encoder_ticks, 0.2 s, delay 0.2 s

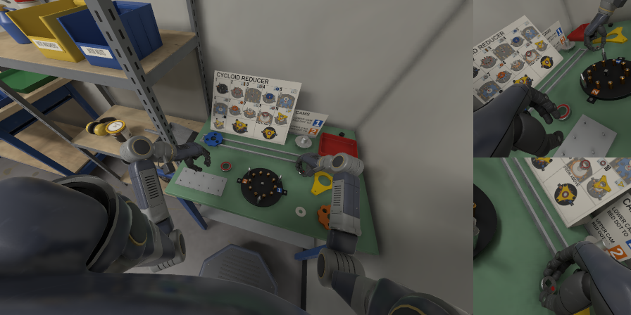R joints 14 23 -13 82 26 -73 -35, 551 -165 15, 0 0 -100, 83 55 0, 23, tips 15 26 124, 24 62 125, 6 64 125, -10 40 63, -21 39 57. L joints 43 9 -8 118 50 -105 -38, 387 237 128, 4 -26 -96, -86 48 -17, 17, tips 15 -31 124, 24 -63 126, 6 -63 125, -10 -40 66, -22 -39 60. Torso joints 631. Base. Head 16 54. Camera 103 21 643, 56 16 -81, 28 -96 0
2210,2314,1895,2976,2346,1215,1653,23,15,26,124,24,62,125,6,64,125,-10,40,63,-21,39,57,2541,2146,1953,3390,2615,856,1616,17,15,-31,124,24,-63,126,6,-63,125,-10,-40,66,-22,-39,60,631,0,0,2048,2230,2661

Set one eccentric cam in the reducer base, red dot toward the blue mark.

2207,2324,1895,3007,2341,1178,1675,7,17,42,120,23,54,122,6,56,122,-10,40,58,-21,40,53,2541,2146,1954,3391,2615,856,1615,17,15,-31,124,24,-63,126,6,-63,125,-10,-40,66,-22,-39,60,631,0,0,2048,2230,2661
